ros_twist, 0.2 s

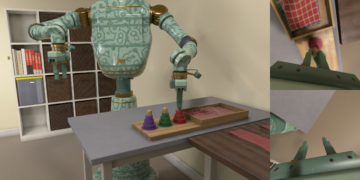R 457 -258 1016, 0 -1 -100, 97 -25 0, 50. L 504 305 885, -1 0 -100, 100 -4 -1, 21. Base. Camera 1509 147 1155, -98 -4 -20, -4 100 -2

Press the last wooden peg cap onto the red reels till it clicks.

right_twist: {linear: {x: 0.000, y: 0.000, z: 0.000}, angular: {x: 0.00, y: 0.00, z: 0.00}}
right_gripper: {position: 0.050}
left_twist: {linear: {x: 0.001, y: 0.000, z: -0.011}, angular: {x: 0.00, y: 0.00, z: 0.00}}
left_gripper: {position: 0.000}
cmd_vel: {linear: {x: 0.000, y: 0.000}, angular: {z: 0.00}}
